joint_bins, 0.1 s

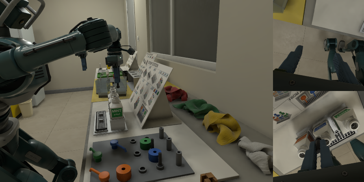R joints 106 21 -94 91 -76 91 -81, 459 -50 218, 1 -1 -100, -49 -87 0, 9. L joints 103 70 -79 124 -73 107 -134, 344 286 252, 1 0 -100, -18 -98 0, 65. Torso joints 319. Base. Camera 241 -903 392, 33 91 -26, 93 -36 -5

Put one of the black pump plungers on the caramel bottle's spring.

127 117 130 122 128 128 125 18 128 128 128 128 128 128 128 151 128 128 128 128
